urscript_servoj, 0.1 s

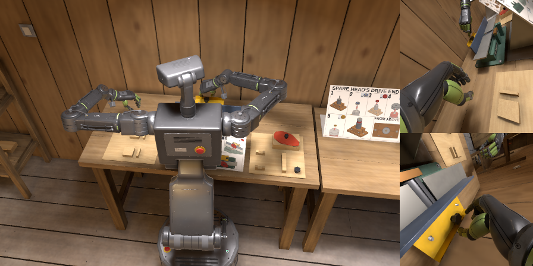R joints 87 40 -95 102 88 -40 -43, 514 -51 167, 45 3 -89, -9 100 -1, 25, tips 14 19 124, 15 75 125, 7 44 74, -10 40 66, -22 39 60. L joints 72 91 -85 104 137 -48 -72, 402 352 168, 13 -23 -97, -48 84 -26, 24, tips 15 -27 124, 21 -66 126, 5 -66 125, -13 -67 121, -27 -68 110. Torso joints 467. Base. Camera -1079 -141 1501, 69 6 -72, 5 -100 -3
servoj([1.5183, 0.7023, -1.6611, 1.7810, 1.5436, -0.6905, -0.7577]) # right
rq_move(188) # right
set_thumb([0.014, 0.019, 0.124]) # right
set_index([0.015, 0.075, 0.125]) # right
set_middle([0.007, 0.044, 0.074]) # right
set_ring([-0.010, 0.040, 0.066]) # right
set_little([-0.022, 0.039, 0.060]) # right
servoj([1.2617, 1.5842, -1.4900, 1.8138, 2.3931, -0.8454, -1.2488]) # left
rq_move(191) # left
set_thumb([0.015, -0.027, 0.124]) # left
set_index([0.021, -0.066, 0.126]) # left
set_middle([0.005, -0.066, 0.125]) # left
set_ring([-0.013, -0.067, 0.121]) # left
set_little([-0.027, -0.068, 0.110]) # left
set_torso([0.467])
set_base([0.000, 0.000, 0.0000])

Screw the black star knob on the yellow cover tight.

servoj([1.5387, 0.6134, -1.6146, 1.5963, 1.8126, -0.9045, -0.8648]) # right
rq_move(189) # right
set_little([-0.021, 0.039, 0.059]) # right
rq_move(190) # left
set_middle([0.004, -0.066, 0.125]) # left
set_ring([-0.013, -0.066, 0.121]) # left
set_little([-0.027, -0.069, 0.110]) # left
